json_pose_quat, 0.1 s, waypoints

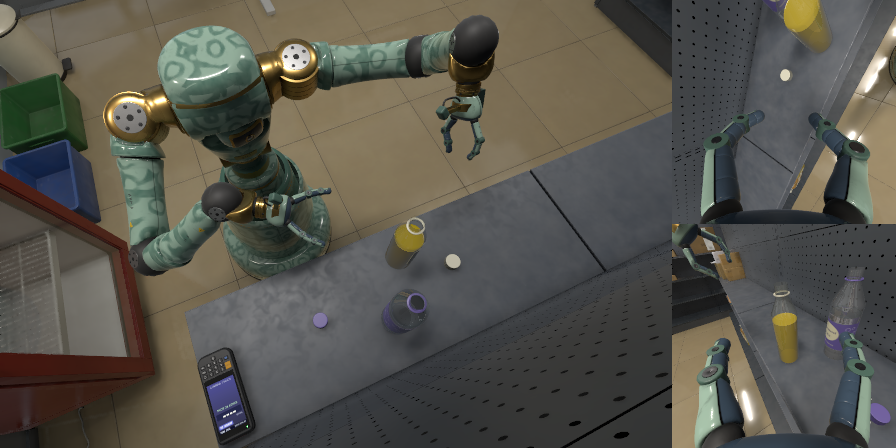R 408 91 207, 48 87 -15, 87 -49 -5, 83, tips 0 -50 96, 0 49 97. L 404 355 244, 55 -15 -82, -83 -23 -51, 35, tips 0 25 97, 0 -20 96. Camera 635 19 750, -35 15 -92, 40 92 0
{"right": {"position": [0.408, 0.091, 0.207], "rotation": [0.345, -0.661, -0.371, -0.554], "gripper": 0.083, "thumb": [0.000, -0.050, 0.096], "index": [0.000, 0.049, 0.097]}, "left": {"position": [0.404, 0.355, 0.244], "rotation": [0.125, -0.735, 0.609, -0.270], "gripper": 0.035, "thumb": [0.000, 0.025, 0.097], "index": [0.000, -0.020, 0.096]}}

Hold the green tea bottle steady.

{"right": {"position": [0.424, 0.158, 0.177], "rotation": [0.303, -0.658, -0.325, -0.608], "thumb": [0.000, -0.049, 0.096]}, "left": {"position": [0.480, 0.355, 0.174], "rotation": [0.084, -0.683, 0.719, -0.097], "gripper": 0.044, "thumb": [0.000, 0.028, 0.097], "index": [0.000, -0.028, 0.097]}}
